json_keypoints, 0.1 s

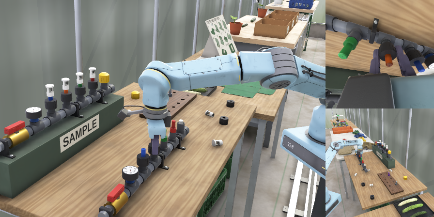R 744 10 84, 0 0 -100, 25 97 1, 32. Base. Camera 1078 882 571, -35 -86 -37, -93 36 5
{"arm": {"points": [743.0, 9.4, 203.9, 737.1, -15.1, 83.7, 750.1, 34.9, 84.0]}, "base": [0.0, 0.0, 0.000]}

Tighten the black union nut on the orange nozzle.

{"arm": {"points": [739.2, 11.2, 203.9, 728.3, -7.2, 83.8, 751.6, 30.3, 84.0]}}
